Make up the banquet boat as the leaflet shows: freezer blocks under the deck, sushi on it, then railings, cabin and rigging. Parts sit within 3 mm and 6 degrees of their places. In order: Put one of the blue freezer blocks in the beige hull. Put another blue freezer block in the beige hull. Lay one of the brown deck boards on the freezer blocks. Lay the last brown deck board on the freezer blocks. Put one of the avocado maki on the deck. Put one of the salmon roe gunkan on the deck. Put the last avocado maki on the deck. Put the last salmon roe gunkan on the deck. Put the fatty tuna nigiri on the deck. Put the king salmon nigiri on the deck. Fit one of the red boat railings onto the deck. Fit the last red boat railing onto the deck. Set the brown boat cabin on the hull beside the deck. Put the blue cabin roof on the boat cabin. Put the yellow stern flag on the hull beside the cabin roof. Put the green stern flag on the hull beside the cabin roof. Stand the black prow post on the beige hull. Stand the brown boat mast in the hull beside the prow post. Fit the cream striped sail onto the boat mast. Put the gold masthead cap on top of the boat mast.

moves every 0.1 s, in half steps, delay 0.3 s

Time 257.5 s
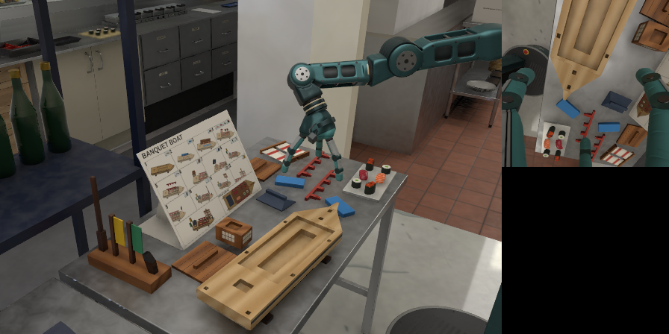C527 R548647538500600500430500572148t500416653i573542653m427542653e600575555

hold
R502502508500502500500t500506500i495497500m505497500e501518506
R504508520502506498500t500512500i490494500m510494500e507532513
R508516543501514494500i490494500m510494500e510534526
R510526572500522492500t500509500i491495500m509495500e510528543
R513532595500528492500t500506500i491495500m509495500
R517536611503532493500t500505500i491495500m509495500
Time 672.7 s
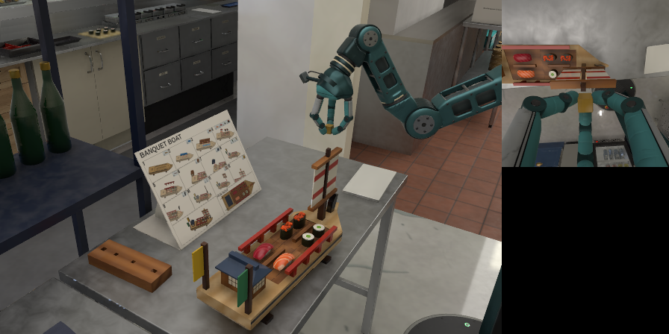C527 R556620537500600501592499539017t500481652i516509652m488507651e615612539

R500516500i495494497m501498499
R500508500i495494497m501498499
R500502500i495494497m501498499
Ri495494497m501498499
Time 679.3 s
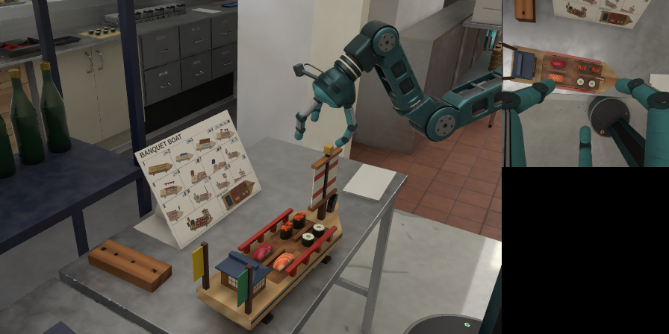C527 R543606503480595523583505555094t500445652i548528653m452528652e612601512

hold
hold
hold
hold
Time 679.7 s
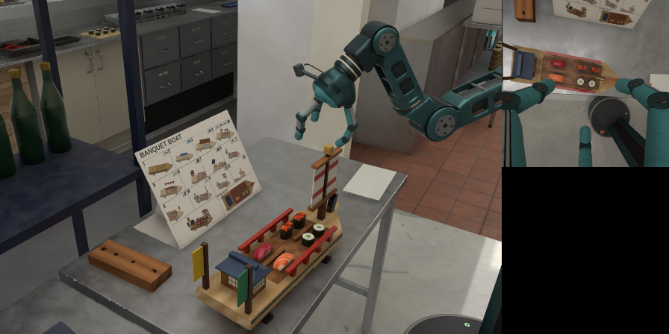C527 R543606503480595523583505555094t500445652i548528653m452528652e612601512

hold
hold
hold
hold
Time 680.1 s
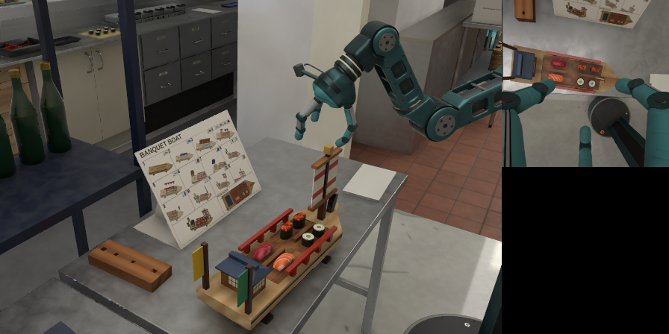C527 R543606503480595523583505555094t500445652i548528653m452528652e612601512

done
